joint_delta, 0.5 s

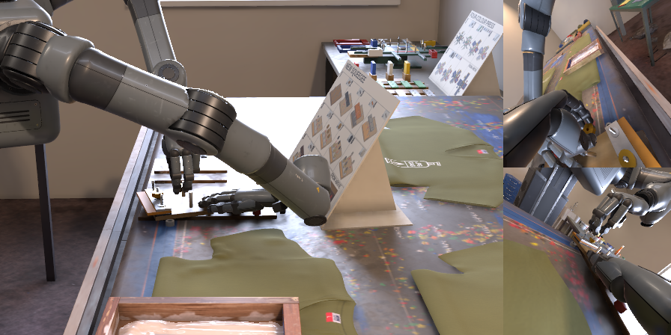R joints 60 46 -96 61 -29 74 53, 480 -103 -23, -17 26 -95, -54 78 32, 28, tips 58 103 74, 33 143 96, 6 153 101, -22 144 97. L joints 108 46 -131 120 -17 4 102, 367 -46 82, 1 0 -100, 2 100 0, 16, tips 17 -32 123, 25 -64 125, 6 -64 124, -13 -42 56. Torso joints 693. Base. Camera -84 -1615 657, 35 88 -32, 93 -37 0

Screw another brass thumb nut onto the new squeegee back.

R501500500501499498501499t501500500i500500500m500499501r500499500 L458497558440429739316485t502486496i499508498m500508497r500500500 B500500500
